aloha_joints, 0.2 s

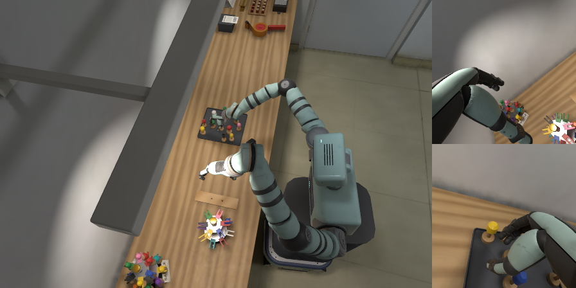R joints 83 86 -96 93 70 -37 102, 596 -423 105, 21 30 -93, 82 -58 -1, 37, tips 13 15 105, 18 64 106, 4 64 106. L joints 151 46 -82 49 149 -131 85, 486 111 641, 0 0 -100, -100 0 0, 81, tips 13 10 103, 18 -89 104, 3 -90 105. Torso joints 224. Base. Camera 405 470 1498, 11 -49 -87, -99 -11 -6
[2.629, 0.796, -1.439, 0.860, 2.598, -2.279, 1.478, 1.00, 0.013, 0.010, 0.103, 0.018, -0.089, 0.104, 0.003, -0.090, 0.105, 1.455, 1.493, -1.677, 1.619, 1.214, -0.648, 1.786, 0.46, 0.013, 0.015, 0.105, 0.018, 0.064, 0.106, 0.004, 0.064, 0.106, 0.224, 0.000, 0.000, 0.000]

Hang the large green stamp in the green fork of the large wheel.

[2.629, 0.796, -1.439, 0.857, 2.598, -2.279, 1.477, 1.00, 0.013, 0.010, 0.103, 0.018, -0.089, 0.104, 0.003, -0.090, 0.105, 1.435, 1.486, -1.691, 1.460, 1.383, -0.555, 1.547, 0.46, 0.013, 0.015, 0.105, 0.018, 0.063, 0.106, 0.004, 0.064, 0.106, 0.224, 0.000, 0.000, 0.000]
